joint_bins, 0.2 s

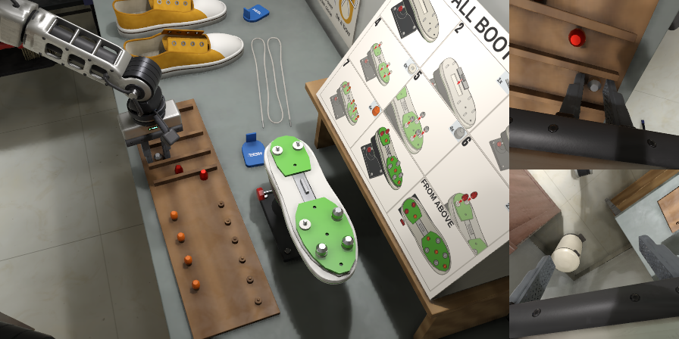R joints 127 34 -89 110 -53 99 -100, 321 -98 355, 0 0 -100, 0 100 0, 110. L joints 79 111 -107 115 -99 63 -57, 219 503 21, 0 0 -100, -89 -46 0, 25. Torso joints 356. Base. Camera 474 -176 873, -5 61 -79, 100 9 0

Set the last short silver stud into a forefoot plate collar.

128 128 128 128 128 128 128 255 128 128 128 128 128 128 128 1 128 128 128 128
